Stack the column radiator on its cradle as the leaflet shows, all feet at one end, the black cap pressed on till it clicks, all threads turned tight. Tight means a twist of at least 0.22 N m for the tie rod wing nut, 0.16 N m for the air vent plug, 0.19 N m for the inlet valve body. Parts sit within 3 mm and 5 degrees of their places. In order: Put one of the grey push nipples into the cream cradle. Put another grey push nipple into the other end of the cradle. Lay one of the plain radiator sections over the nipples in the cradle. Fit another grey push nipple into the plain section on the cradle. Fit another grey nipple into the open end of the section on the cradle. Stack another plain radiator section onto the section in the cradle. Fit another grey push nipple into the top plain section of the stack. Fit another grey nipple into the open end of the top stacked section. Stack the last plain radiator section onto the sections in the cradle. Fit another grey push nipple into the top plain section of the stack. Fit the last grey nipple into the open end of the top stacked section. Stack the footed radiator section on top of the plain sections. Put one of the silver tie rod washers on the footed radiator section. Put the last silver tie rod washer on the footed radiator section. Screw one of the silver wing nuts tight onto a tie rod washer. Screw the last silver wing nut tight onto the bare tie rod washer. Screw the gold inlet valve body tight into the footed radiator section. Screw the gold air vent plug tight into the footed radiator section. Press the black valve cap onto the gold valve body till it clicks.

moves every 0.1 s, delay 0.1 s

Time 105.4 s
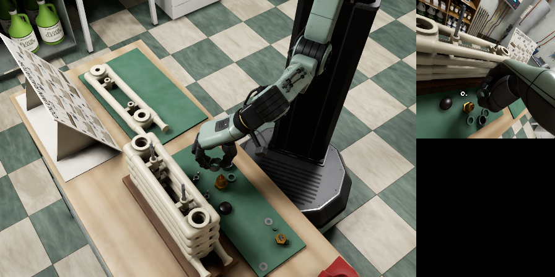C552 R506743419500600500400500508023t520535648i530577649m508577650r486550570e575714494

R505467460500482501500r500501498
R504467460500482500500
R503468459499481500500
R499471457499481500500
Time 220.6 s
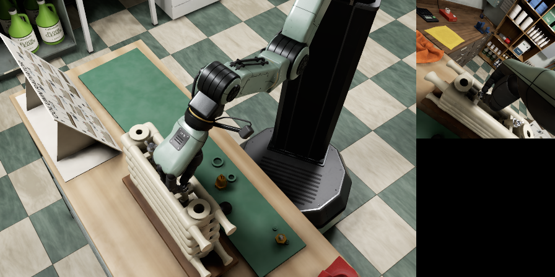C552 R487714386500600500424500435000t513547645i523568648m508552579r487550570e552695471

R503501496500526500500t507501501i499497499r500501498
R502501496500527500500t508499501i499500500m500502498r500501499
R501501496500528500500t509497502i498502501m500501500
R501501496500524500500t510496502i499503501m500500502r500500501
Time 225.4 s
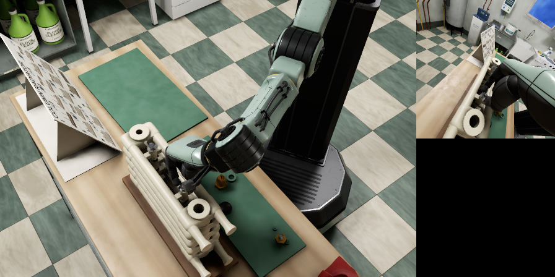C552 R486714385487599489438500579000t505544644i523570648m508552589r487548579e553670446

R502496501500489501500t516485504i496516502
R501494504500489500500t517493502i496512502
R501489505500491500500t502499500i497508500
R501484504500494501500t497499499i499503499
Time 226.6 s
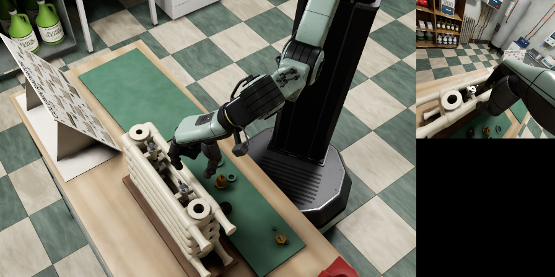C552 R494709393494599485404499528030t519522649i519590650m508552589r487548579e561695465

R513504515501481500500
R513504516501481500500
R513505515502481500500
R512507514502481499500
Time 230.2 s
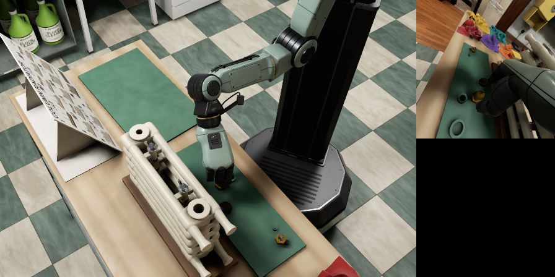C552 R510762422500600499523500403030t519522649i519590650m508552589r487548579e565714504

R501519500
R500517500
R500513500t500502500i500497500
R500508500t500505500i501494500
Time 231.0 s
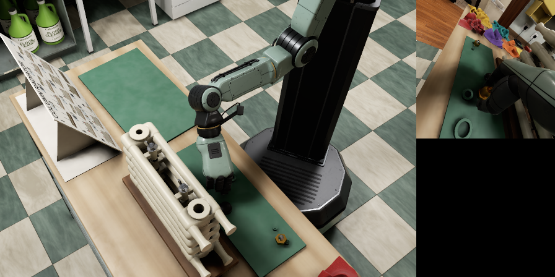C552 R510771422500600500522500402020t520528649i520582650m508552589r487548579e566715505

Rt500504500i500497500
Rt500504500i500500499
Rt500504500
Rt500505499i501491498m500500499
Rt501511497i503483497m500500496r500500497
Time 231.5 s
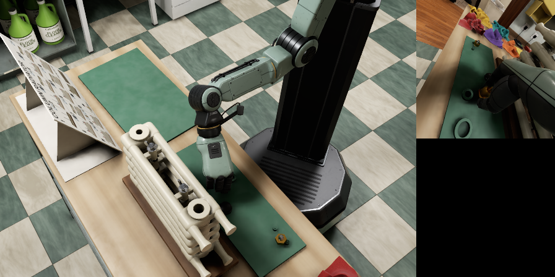C552 R510771423500600500522500402016t520532649i520581650m508552589r487548579e566715505

R500497499t501517495i503478494r500500496
R500492499t501518495m500500496
R500485499t502520495m500500496r500500497
R500478498i503481495m500500496r500500497
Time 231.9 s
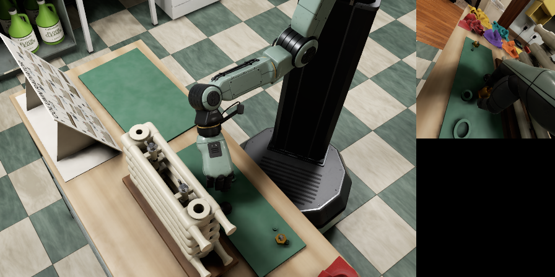C552 R510769422500600500522500402015t520531649i521577650m508553585r487548576e566715505

R501468492500497500500m500500496r500500497
R501460485500494500500m500500496r500501497
R500457480500493499500m500500496r500501497
R500456477500492499500
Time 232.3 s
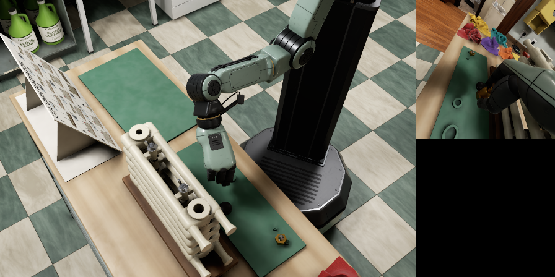C552 R511752417500600500529500404015t520531649i521577650m509553579r487549571e561712499

R500455476500491500500i503481494m500501497r500501497
R501455475500491500500
R500456474500491500500
R498457473500491500500r500502499
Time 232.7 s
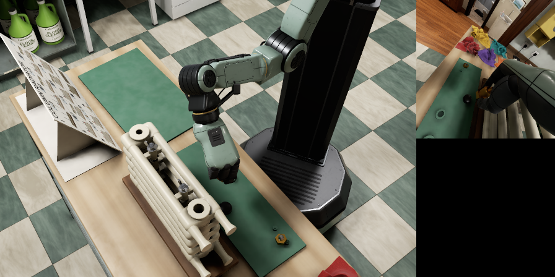C552 R511735407499600500540500408015t520531649i520577650m509554576r487550568e555707491

R494458472500491499500
R491460470500491499500
R488462467500492500500
R486466466500492500500
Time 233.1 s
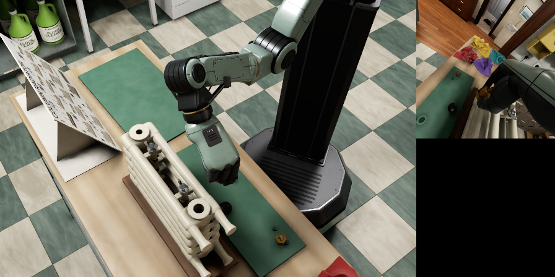C552 R508717394500600500552500415015t520531649i520577650m509554576r487552567e544695477

R485474469500493500500
R484483472499495500500
R483488474499496500500
R484494478499496500500
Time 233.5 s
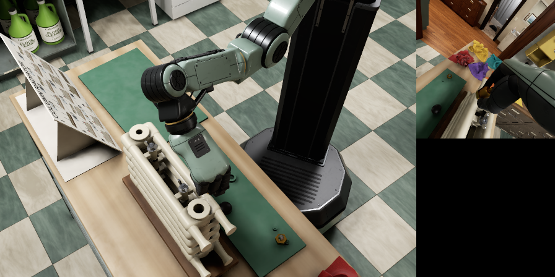C552 R502708381500600501560500420015t520531649i520577650m509554576r487552567e535677464

R486500482499496501500
R489505486499497501500
R493509492
R497511497
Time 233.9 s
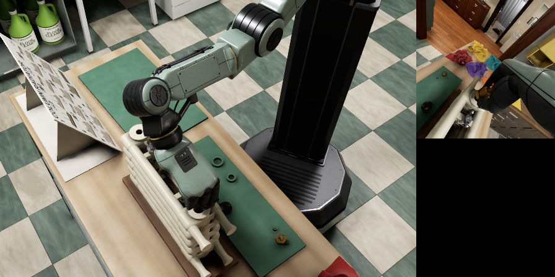C552 R496708373501600500565500424015t520531649i520577650m509554576r487552567e530661457

R500507500
hold
hold
R501503500
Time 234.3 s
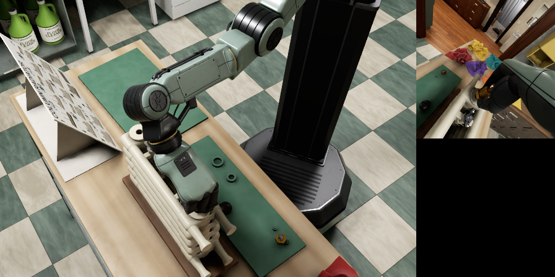C552 R496711373500600500564500423015t520531649i520577650m509554576r487552567e530661456

R501506499
R501506500
R500504500
R500504500
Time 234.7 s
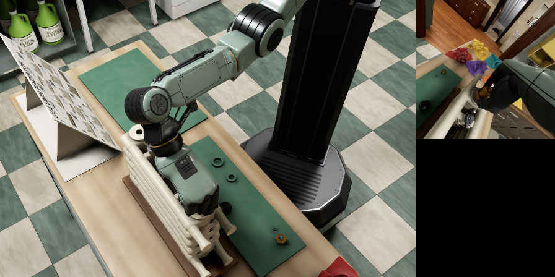C552 R496713372500600500564500423015t520531649i520577650m509554576r487552567e530662457

R500503500500501500500
R500503500500509500500
R500503500501518500500
R500502500501522500500
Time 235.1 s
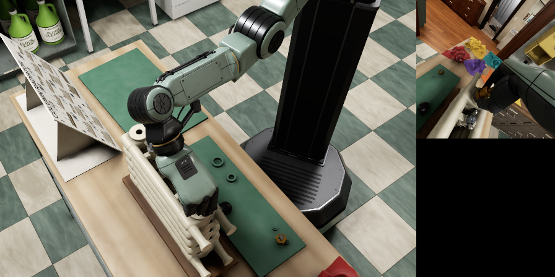C552 R496714372500600500557500418015t520531649i521577650m509554576r487552567e531664458

R500503500500526500500
R500503501500531500500
R500502501500534500500
R500502500500536500500
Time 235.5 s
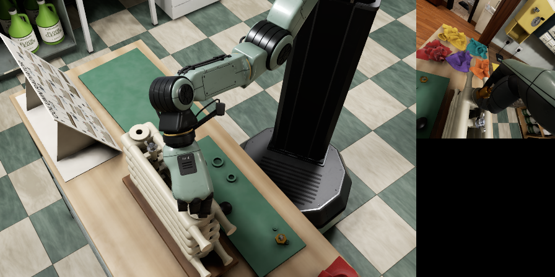C552 R496714372500600500518500402015t519531649i521577650m509554576r487552567e538679463

R500502500500537500500t504520494i503482494
R500502501500538500500
R500502500501539501500
R500501500501539501500
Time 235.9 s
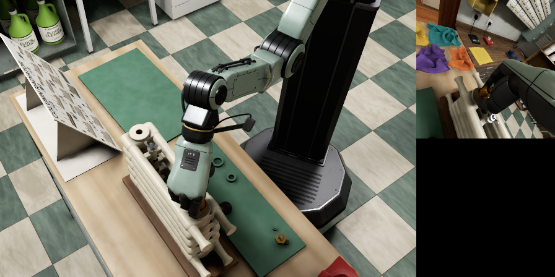C552 R496714373501600499463500407015t520532648i521578650m509554576r487552567e548689467

R500501500500538500500
R500501500500538500500
R500501500501539501500
R500501500501539501500
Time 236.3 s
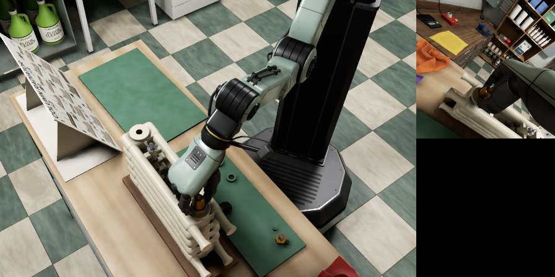C552 R496714373501600499418500442015t520531648i521577650m509554576r487552567e555691464

R501501500501539500500
R501501500501537500500
R500499500501524501500
R500497500
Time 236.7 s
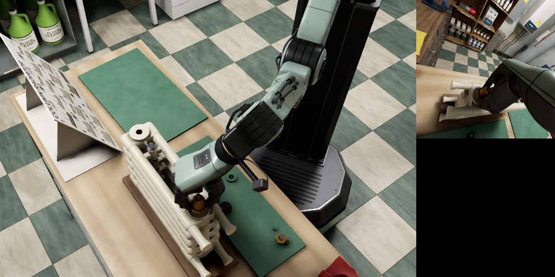C552 R496714373500600499400500493015t520531648i521577650m509554576r487552567e559685455

R500496499
hold
hold
R500498500t501510498i501491498
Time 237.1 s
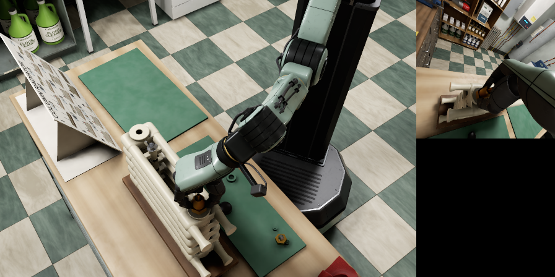C552 R496714373500600500400500496015t520531648i521577650m509554576r487552567e560683454

R500499500499500500500t499500500i500499500
R502499499494500499500t500499500i500501500
R504499500489500499500
R507500501489500500500t501499500i500500499
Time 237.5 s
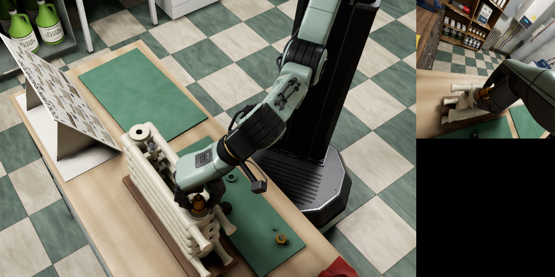C552 R496713373500600494400500496018t519530648i520580650m509554576r487552567e560685455

R509502502491500500500i500499499
R508502507495499499500t500495500i500501499m500500501r500500501
R506501512498498499500t500494500i500502499m500499506r500498505
R507501515500498499500t500496500i500500499m500499507r500497508
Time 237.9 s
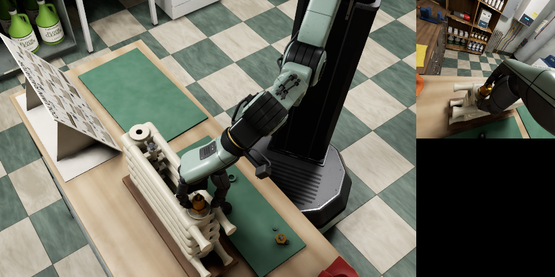C552 R498713374501598482400500495025t520527648i519589650m509554576r487552568e562692461

R509501515501498500500m499500507r500497508
R513501511501497500500m499500507r500499506
R516501506i501495499m500500506r500500504
R516501500500498499500m500499504
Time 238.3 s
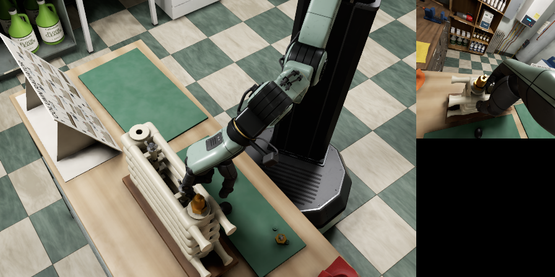C552 R503714380501598483400500491029t520524648i519592650m508553586r487548578e564696466

R513501496500497500500i501494499m500500502
R500500503500497500500i501495500r500500501
R485500510500497500500i501495500
R475501503501497499500i500498500
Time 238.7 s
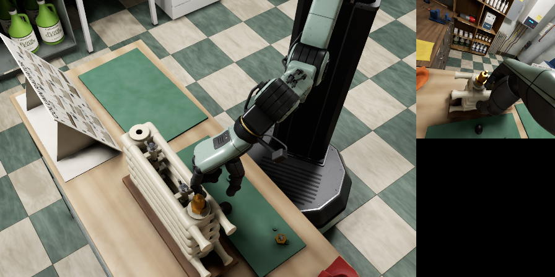C552 R504714381502598482401500487026t520524648i520586649m508552589r487549580e565699468

R474500489500497499500i500501500
R488500478500497500500i499502501
R503500477500498501500i499502501
R507499490500498501500
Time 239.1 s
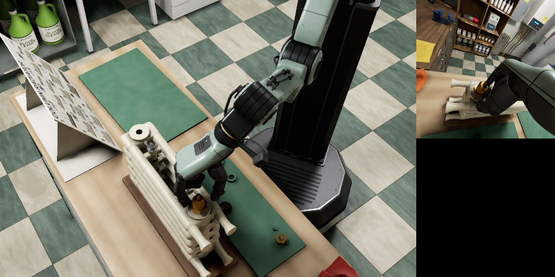C552 R497714376504599483401501484027t520524648i520588650m508552589r487549580e560694465

R504499507499497500500
R503500516499497500500
R506500517500498500500i501495499
R511500512500498500500i501494499
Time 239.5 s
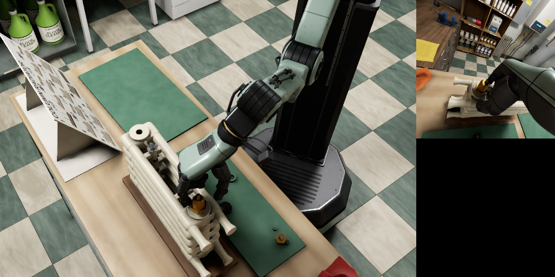C552 R499714379504598483402500480028t520524648i519591650m508552589r487549580e562697467

R515500507500497500500
R517500500i501494499
R514500497500498500500
R499500503500497500500i501495499
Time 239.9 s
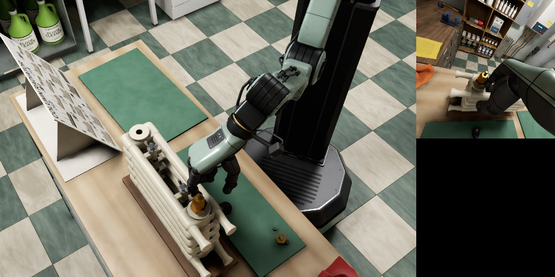C552 R505714381504598483403500477027t520524648i519588650m508552589r487549580e564699470

R483500508500496499500i501496500
R475500499500497499500i500499500
R476500486500498500500i499502501
R491500478500498500500i499503500
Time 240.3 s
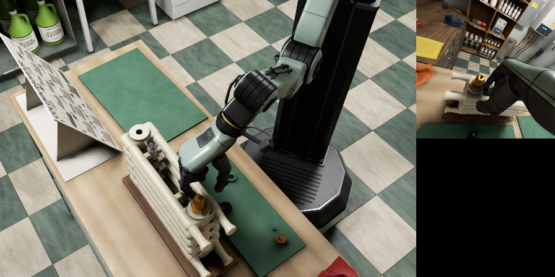C552 R498714381505598483404500473025t520524648i520585649m508552589r487549580e561699470

R507500477500497501500i499502500
R509500491500497501500i500501500
R503499507500498500500
R501500516500498500500
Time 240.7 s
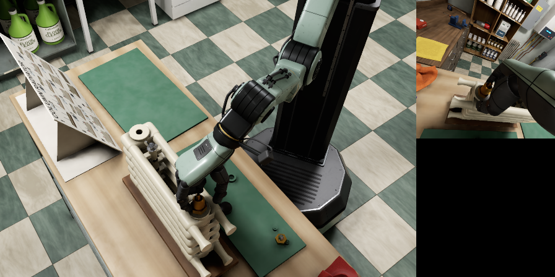C552 R499714375505599484405500469028t520524648i519591650m508552589r487549580e560695466

R504500517499497500500i500495500
R510500514i500494500
R514500509500498500500
R516501503501497500500i501493499
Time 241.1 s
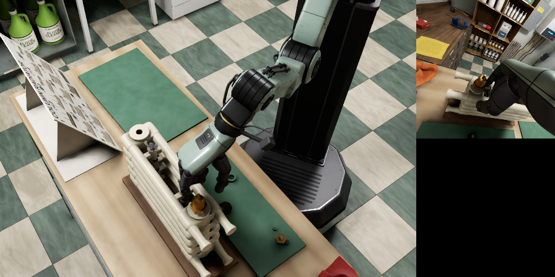C552 R501714381506598483406500466028t520524648i519591650m508552589r487549580e561699471

R513500499501497500500
R498500503500497499500i501494499
R482500506500497499500
R475501496500497500500i500501500
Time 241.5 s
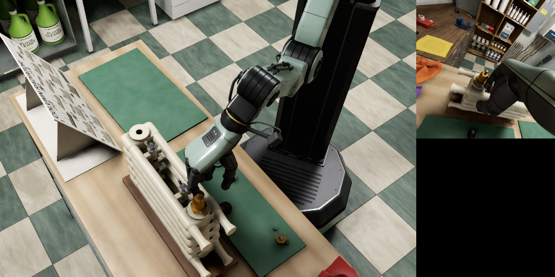C552 R502714383507598484407500462025t520524648i520584649m508552589r487549580e563701473

R479500482500497500500i500503500
R495499476500498500500
R509499478500498501500
R509500492500498501500
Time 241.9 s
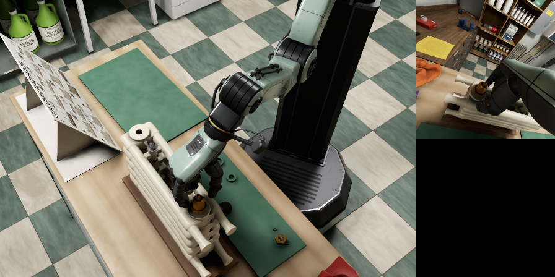C552 R497714376508598485409501458027t520524648i520588650m508552589r487549580e558696469

R501499508499497500500i499499500
R499499516499497500500
R502500518500498500500i500495500
R508501515500498500500i500494500
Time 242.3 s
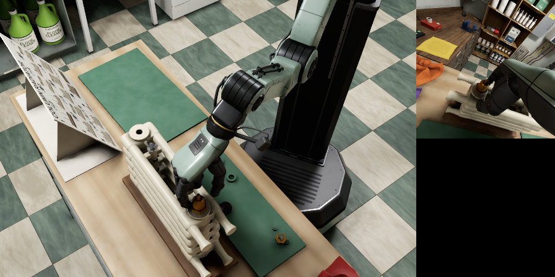C552 R498714379508598484411500455029t520524648i519592650m508552589r487549580e558697470

R513500510500497500500
R516500505i501494500
R513500501500497499500i501493500
R498500503500497499500
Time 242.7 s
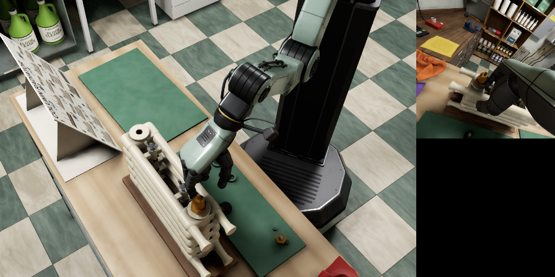C552 R503714383508598485412500452027t520524648i519588650m508552589r487549580e561701475

R482500503500497500500
R476500492500497500500i500500499
R479500481500498500500i500503499
R488500485500499500500i500503500
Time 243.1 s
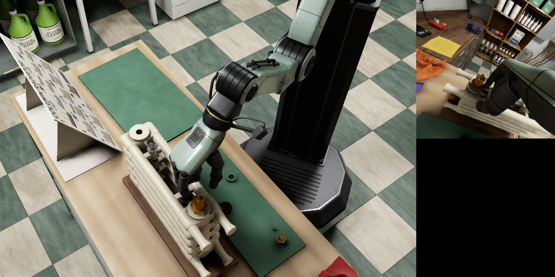C552 R496714381509598485414500448025t520524648i520584650m508552589r487549580e557699474

hold
R501499500i499501500
hold
hold
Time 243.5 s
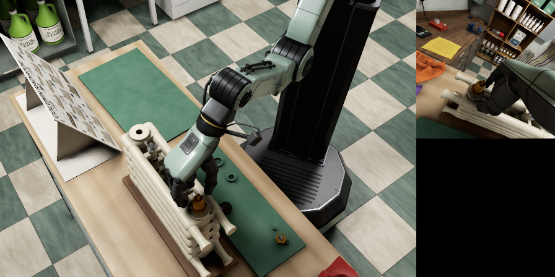C552 R494714378509598485415500448026t520524648i520587650m508552589r487549580e555696471

hold
hold
R500501500
R500500500
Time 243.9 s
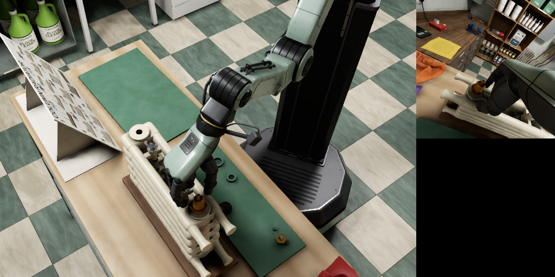C552 R494714378509598485415500448026t520524648i519587650m508552589r487549580e555697471

hold
hold
hold
R509500491500499500500
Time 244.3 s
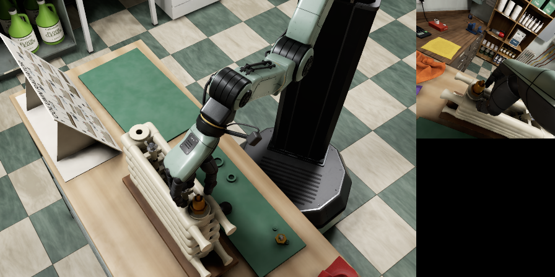C552 R494714378509598485415500448026t520524648i519587650m508552589r487549580e555697471

R516500485500498500500
R510500493500497500500
R500500507500497500500
R497500515500497500500
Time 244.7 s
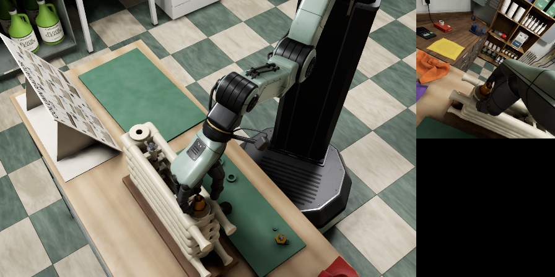C552 R498714376510598485417500445028t520524648i519591650m508552589r487549580e556697470

R499500518i501496500
R505500517500498500500i501495500
R511500513500497500500i501494500
R515500507501497500500
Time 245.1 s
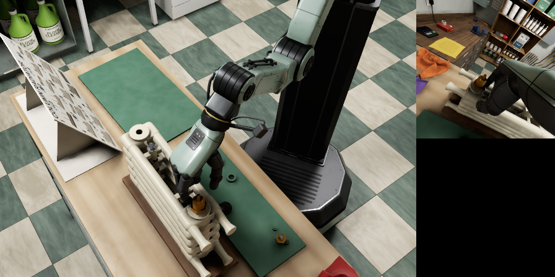C552 R498715382510598485418499442028t520524648i519591650m508552589r487549580e557699474

R513500502501497499500i501494499
R497501502500497499500
R481500501500497500500i501496500
R477500490500497500500i500499500
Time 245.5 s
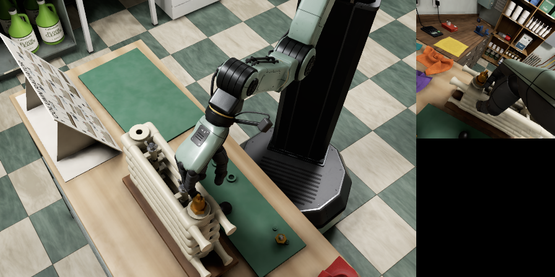C552 R499715384511598486421500439025t520524648i520585649m508552589r487549580e558701476

R484500478500497500500i499502500
R501500476500498500500i499503500
R514499481500498500500
R511499494499498501500
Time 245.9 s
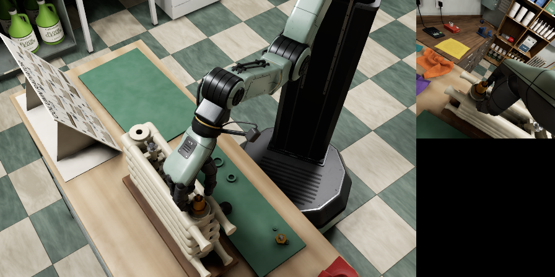C552 R496715376512598487423501436027t520524648i519588650m508552589r487549580e554696471

R500499507499497501500
R495500515500497500500
R496500518500498499500i500495500
R503501517500498499500
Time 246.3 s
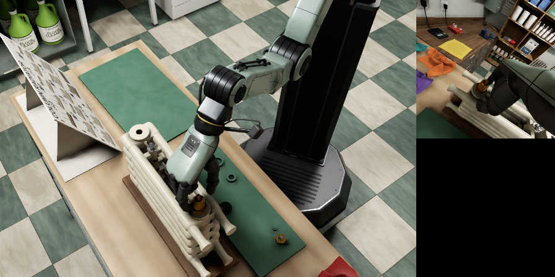C552 R496715379512599487426500433028t520524648i519591650m508552589r487549580e554697472

R509500514500498500500i501494500
R514500509500497500500
R513500504500497500500i501494499
R497500501500497500500i501494499
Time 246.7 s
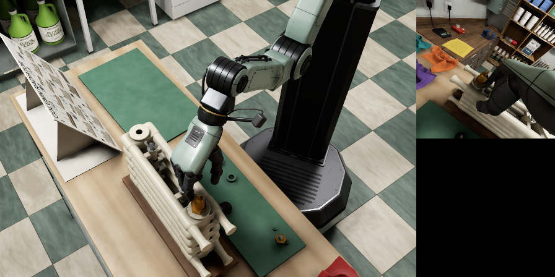C552 R500715384512598487428500431027t520524648i519589650m508552589r487549580e556700477

R481500498500497500500
R478500487501497500500i500499500
R487500476500497500500i500502500
R504500476500498500500i500503500
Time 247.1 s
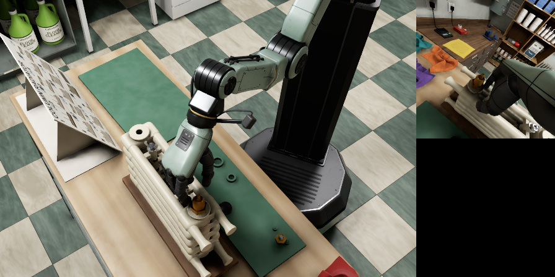C552 R494715381513599488431500427025t520524648i520584650m508552589r487549580e552697475

R517499484500498500500i499503500
R511499496499498501500
R499499507499498500500
R493500514500498500500i500497500
